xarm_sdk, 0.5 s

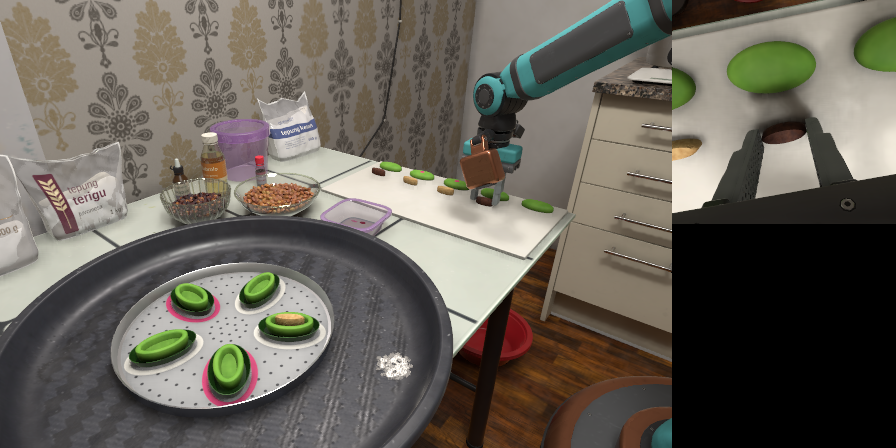R 521 -284 28, 0 0 -100, -99 14 0, 39. Camera 343 678 449, 45 -76 -46, -87 -50 -2
arm.set_servo_cartesian([520.7, -283.7, 28.1, -179.9, 0.0, -98.0])
arm.set_gripper_position(298)

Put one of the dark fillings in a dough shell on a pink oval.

arm.set_servo_cartesian([520.8, -282.4, 47.7, -179.9, 0.0, -98.1])
arm.set_gripper_position(263)
